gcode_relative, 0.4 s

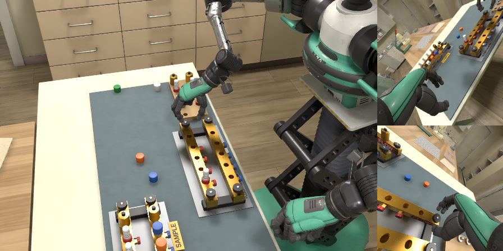R 468 -118 100, 5 -2 -100, 97 -25 6, 38, tips 15 20 124, 24 74 125, 6 74 125, -10 41 66, -21 38 59. L 417 419 170, 0 -1 -100, -85 53 0, 42, tips 15 -18 124, 24 -75 126, 6 -75 125, -9 -40 66, -21 -39 60. Base. Camera 821 857 945, -26 -72 -65, -94 34 0

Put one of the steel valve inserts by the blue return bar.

T1 G91 G1 X-15.8 Y-93.1 Z-12.1 A0.3 B0.4 C0.1 S38.5
T1 M100 (little) -0.6 0.8 1.3
T2 G91 G1 X0.0 Y0.0 Z0.0 A0.0 B0.0 C0.0 S41.4
